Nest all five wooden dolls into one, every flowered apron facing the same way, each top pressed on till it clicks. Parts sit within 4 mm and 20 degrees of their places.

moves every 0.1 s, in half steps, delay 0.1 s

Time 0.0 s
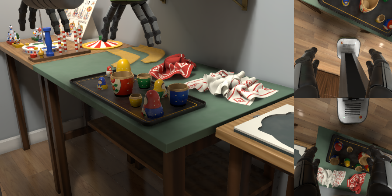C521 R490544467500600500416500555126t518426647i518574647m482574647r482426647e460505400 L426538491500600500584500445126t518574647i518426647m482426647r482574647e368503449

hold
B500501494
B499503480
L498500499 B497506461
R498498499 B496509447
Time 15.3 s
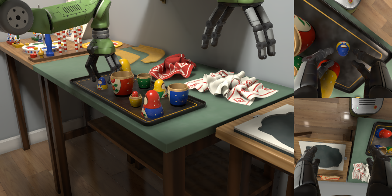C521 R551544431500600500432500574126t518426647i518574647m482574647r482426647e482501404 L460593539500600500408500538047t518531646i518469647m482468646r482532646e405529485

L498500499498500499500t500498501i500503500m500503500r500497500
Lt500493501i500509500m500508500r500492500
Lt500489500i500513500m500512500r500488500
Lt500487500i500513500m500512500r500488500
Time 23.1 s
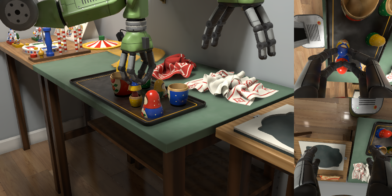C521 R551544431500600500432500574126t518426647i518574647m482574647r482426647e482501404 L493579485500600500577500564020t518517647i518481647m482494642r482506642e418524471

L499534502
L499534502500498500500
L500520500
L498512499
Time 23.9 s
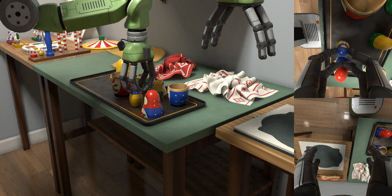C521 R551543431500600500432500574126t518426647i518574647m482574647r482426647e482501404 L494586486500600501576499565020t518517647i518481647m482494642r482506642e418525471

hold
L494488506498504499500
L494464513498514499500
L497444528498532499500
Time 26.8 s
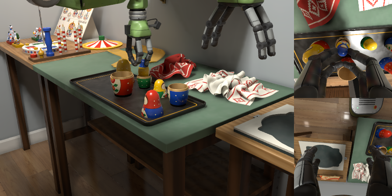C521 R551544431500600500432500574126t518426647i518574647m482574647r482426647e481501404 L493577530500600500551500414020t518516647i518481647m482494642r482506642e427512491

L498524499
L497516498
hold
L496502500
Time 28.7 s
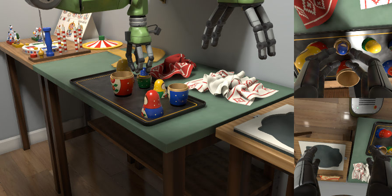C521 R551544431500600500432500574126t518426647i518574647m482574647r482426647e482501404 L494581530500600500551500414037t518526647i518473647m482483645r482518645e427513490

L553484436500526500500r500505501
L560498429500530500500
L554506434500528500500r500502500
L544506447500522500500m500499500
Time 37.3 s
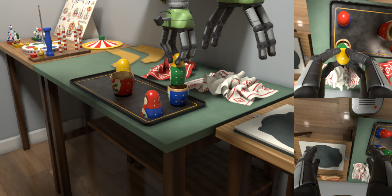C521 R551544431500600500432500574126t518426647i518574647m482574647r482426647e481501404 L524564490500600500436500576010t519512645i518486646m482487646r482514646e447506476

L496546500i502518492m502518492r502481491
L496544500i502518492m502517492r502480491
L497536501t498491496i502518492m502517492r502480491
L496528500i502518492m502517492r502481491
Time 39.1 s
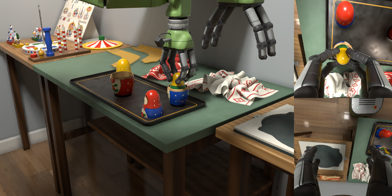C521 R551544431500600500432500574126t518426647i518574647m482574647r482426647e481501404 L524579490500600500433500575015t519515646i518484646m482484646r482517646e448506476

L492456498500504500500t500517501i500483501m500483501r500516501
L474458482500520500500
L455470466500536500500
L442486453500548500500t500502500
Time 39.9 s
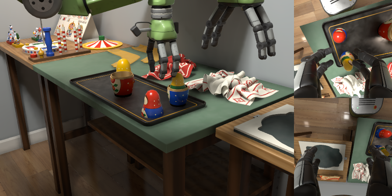C521 R551544431500600500432500574126t518426647i518574647m482574647r482426647e482501404 L510570479501600501469500595052t519534646i518466647m482466647r482534647e433517470

L467504473499530502500
L481502486499516502500
hold
hold
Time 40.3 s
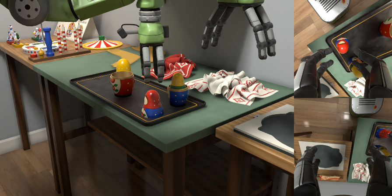C521 R551544431500600500432500574126t518426647i518574647m482574647r482426647e482501404 L503571473501600500490500600052t519534646i518466647m482466647r482534647e427521467

hold
L498526499
L497552498
L497568498
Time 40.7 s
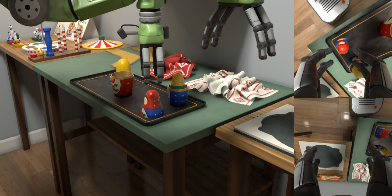C521 R551544431500600500432500574126t518426647i518574647m482574647r482426647e482501404 L504573473500600500490500600052t519534646i518466647m482466647r482534647e427521467

L498564499
L497552501
L497534501
L497514501
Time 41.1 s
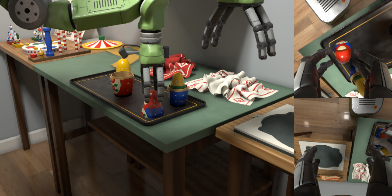C521 R551544431500600500432500574126t518426647i518574647m482574647r482426647e482501404 L503585473499600500490500600052t519534646i518466647m482466647r482534647e426523467

L496504500
hold
hold
Lt500497500i500503500m500503500r500497500
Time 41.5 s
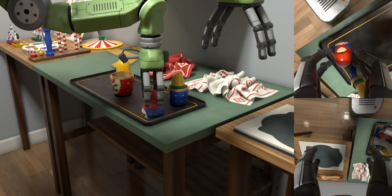C521 R551544431500600500432500574126t518426647i518574647m482574647r482426647e482501404 L503588473500600500490500600052t519534646i518466647m482466647r482534647e426523467

Lt500492500i500509500m500509500r500491500
Lt500488500i500512500m500512500r500488500
Lt500488500i500512500m500512500r500488500
Lt500494500i500505500m500505500r500495500
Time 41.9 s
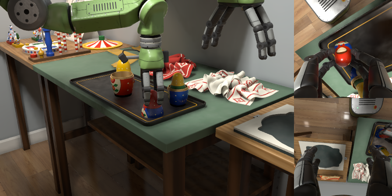C521 R551544431500600500432500574126t518426647i518574647m482574647r482426647e482501404 L503588473500600500490500600034t519524647i518475647m482475647r482525647e426523467

Lt500496499i500508498m500508498r500492498
L497496501t500491497i500515495m500515495r500485495
L499490502t500486494i500522491m500523491r500478491
L504470505500504500500i500520492m500520492
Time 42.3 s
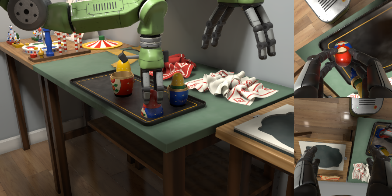C521 R551544431500600500432500574126t518426647i518574647m482574647r482426647e482501404 L503588473500600500490500600024t519520646i518480646m482480646r482520646e426523467

L510448511500510500500
L521426520500518500500
L532412529500524500500
L539402536500530500500
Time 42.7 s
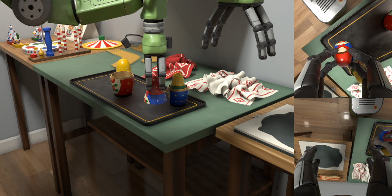C521 R551544431500600500432500574126t518426647i518574647m482574647r482426647e482501404 L507576476500600500500500600022t519519645i518481646m482481646r482520646e428521468

L543404538500536500500
L550434545502542501500
L556468550502546501500
L547490545500540500500
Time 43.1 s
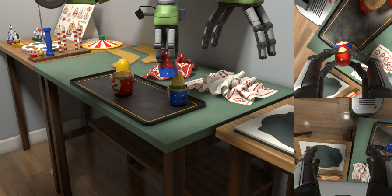C521 R551544431500600500432500574126t518426647i518574647m482574647r482426647e482501404 L517560484500600500526500596022t519519645i518481646m482481646r482520646e439511472

L536498534500530500500
L517500518501516498500
L503498507
hold
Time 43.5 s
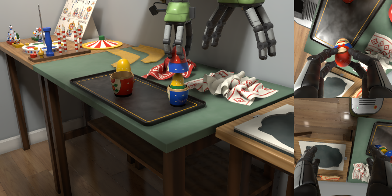C521 R551544431500600500432500574126t518426647i518574647m482574647r482426647e481501404 L524560490499600500544500590022t519519645i518481646m482481646r482520646e448503476

hold
hold
hold
L498518499500502500500
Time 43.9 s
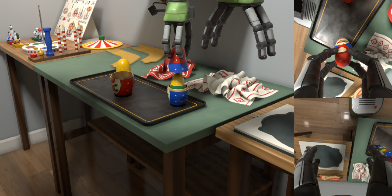C521 R551544431500600500432500574126t518426647i518574647m482574647r482426647e481501404 L524560490500600500543500590022t519519645i518481646m482481646r482520646e447503476

L497540498498504499500
L497556498
L497558501
L496544500
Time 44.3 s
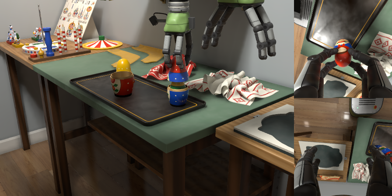C521 R551544431500600500432500574126t518426647i518574647m482574647r482426647e481501404 L524569490500600500545500589022t519519645i518481646m482481646r482520646e447504476

L496524500
L498512499
L496512500
L496514500
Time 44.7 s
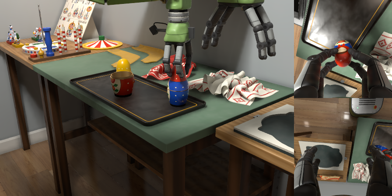C521 R551544431500600500432500574126t518426647i518574647m482574647r482426647e481501404 L524574490500600500545500589022t519519645i518481646m482481646r482520646e447505476

L496516500
L496516500
hold
hold
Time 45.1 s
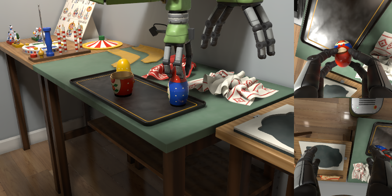C521 R551543431500600500432500574126t518426647i518574647m482574647r482426647e482501404 L524575490501600500545500589022t519519645i518481646m482481646r482520646e448505476

L491494504502498501500
L481472507502494501500
L462452519500480500500
L440444534500468500500
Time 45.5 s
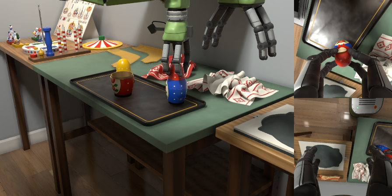C521 R551544431500600500432500574126t518426647i518574647m482574647r482426647e482501404 L523573490500600500543500590022t519519645i518481646m482481646r482520646e446506476

L421444541500460500500
L417444543500456500500
L418446546499456502500t499489496i501519493m501519492r501480492
L421450545499456502500
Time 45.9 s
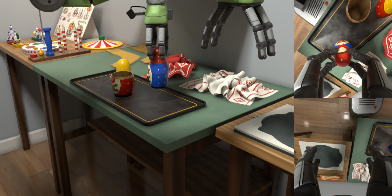C521 R551543431500600500432500574126t518426647i518574647m482574647r482426647e481501404 L509562498501600500519499598022t519519645i518481646m482481646r482520646e434513478

L420460547499454502500i501519493m501519492r501480492
L417472548500452504500i501519493m501519492r501480492
L417484548500454504500i501519493m501519492r501480492
L423490542499458502500i501519493m501519492r501480492
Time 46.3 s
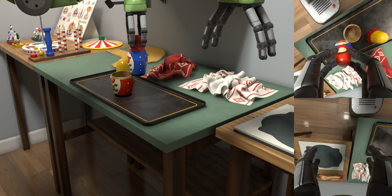C521 R551544431500600500432500574126t518426647i518574647m482574647r482426647e482501404 L493554508501600500486500599022t519519645i518481646m482481646r482520646e424516480

L436496536499466502500i501519493m501519492r501480492
L453496527499474502500i501519492m501519492r501480492
L475498515502486501500i501519492m501519492r501480492
L491498504502494501500i502519492m501519492r502480492
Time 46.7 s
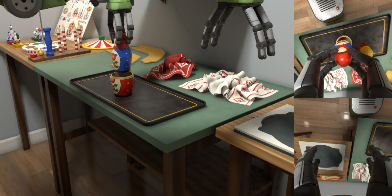C521 R551543431500600500432500574126t518426647i518574647m482574647r482426647e482501404 L479553516501600499461501592022t519519645i518481646m482481646r482520646e415517481

Li502519493m502519492r502480492
Li502519493m502519492r502480492
Li502519493m502519492r502480492
L496500500i502519493m502519492r502480492
L496516500i502519493m502519492r502480492
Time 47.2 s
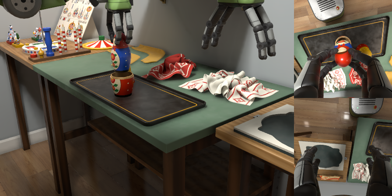C521 R551544431500600500432500574126t518426647i518574647m482574647r482426647e482501404 L479553516500600500460500592022t519519645i518481646m482481646r482520646e415518481

L497532501i502519493m502519492r502480492e497512498
L498546499i502519492m502519492r502480492
L498552499500500500500i502519492m502519492r502480492
L498556499i502519493m502519492r502480492
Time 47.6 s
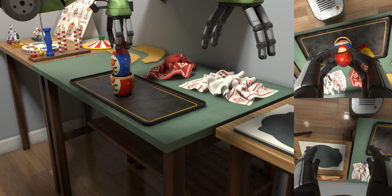C521 R551544431500600500432500574126t518426647i518574647m482574647r482426647e482501404 L479558516500600500460500592022t519519645i518481646m482481646r482520646e414520481

L498554499i502519493m502519492r502480492
L497544498i502519493m502519492r502480492
L497530498t498489496i502519493m502519492r502480492
L497518501i502519493m502519492r502480492
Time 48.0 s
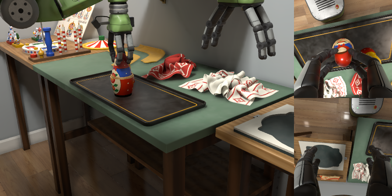C521 R551544431500600500432500574126t518426647i518574647m482574647r482426647e482501404 L479571516499600500460500592022t519519645i518481646m482481646r482520646e412524480

L497510501i502519493m502519492r502480492
Li502519493m502519492r502480492
L497500498i502519493m502519492r502480492
Li502519493m502519492r502480492
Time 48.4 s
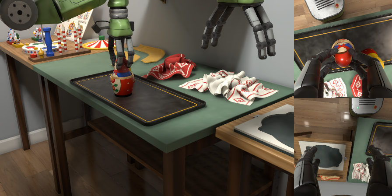C521 R551544431500600500432500574126t518426647i518574647m482574647r482426647e482501404 L479573516500600500460500592023t519519646i518481646m482481646r482520646e412525479

Li502519493m502519492r502480492
Lt499491497i502514494m502515494r502485494
Lt500497499i501505498m501505498r501495498
Lt500501500i500499500m500499500r500501500
L498498499t500501500i500499500m500499500r500501500
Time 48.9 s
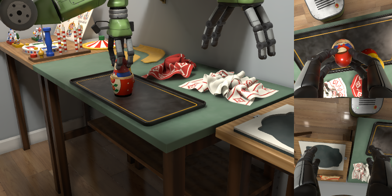C521 R551544431500600500432500574126t518426647i518574647m482574647r482426647e482501404 L478574516500600500460500592025t519520646i518480646m482480646r482521646e412525479

L497496501t500502500i500498500m500498500r500501500
L497494501t500502500i500498500m500498500r500502500
L498490499t500506500i500494500m500493500r500506500
L498472499t499512500i500487500m500488500r500513500
L498456503500502500500t500516500i500484500m500484500r500516500
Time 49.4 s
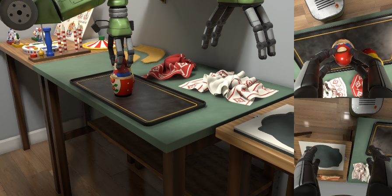C521 R551544431500600500432500574126t518426647i518574647m482574647r482426647e482501404 L478573516500600500460500592030t519523646i518478646m482478646r482523646e412525479

L499450525500516500500
L497458547499530502500i500493500
L496474568500542500500
L496490580500550500500t500500501
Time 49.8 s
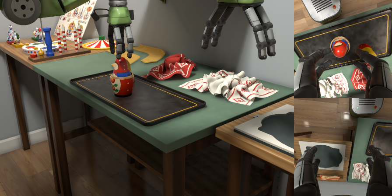C521 R551544431500600500432500574126t518426647i518574647m482574647r482426647e482501404 L478564520500600500470500595062t519539646i518462646m482462646r482539646e414521482

L494500583500554500500
L495502581500554500500
L494506576501550498500
L493508569501546498500
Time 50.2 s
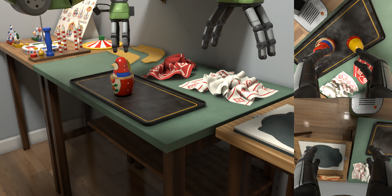C521 R551544431500600500432500574126t518426647i518574647m482574647r482426647e482501404 L478563537499600499507501600063t519539647i518461646m482461646r482539646e419516491

L496514553501536498500
L496516537501524498500
L497512520503512499500
L499504506503504499500
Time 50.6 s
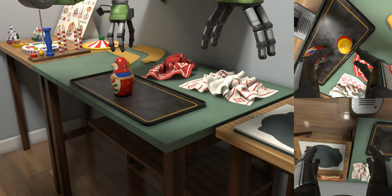C521 R551544431500600500432500574126t518426647i518574647m482574647r482426647e481501404 L477566549499600499533501594063t519539647i518461646m482461646r482540646e421513498

hold
L498498496
L498500496
L498516496
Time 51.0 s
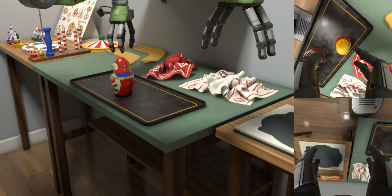C521 R551544431500600500432500574126t518426647i518574647m482574647r482426647e481501404 L477567550500600500535500594062t519539647i518461646m482461646r482540646e421513498

L498534496
L498550499
L498558499
L498558499
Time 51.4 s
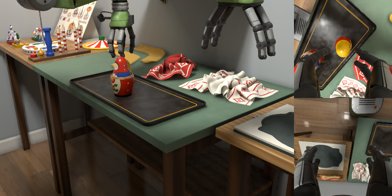C521 R551544431500600500432500574126t518426647i518574647m482574647r482426647e481501404 L477573550499600500535500594062t519539647i518461646m482461646r482540646e421515498

L498548499
L497534498
L498520499
L498508499501500498500
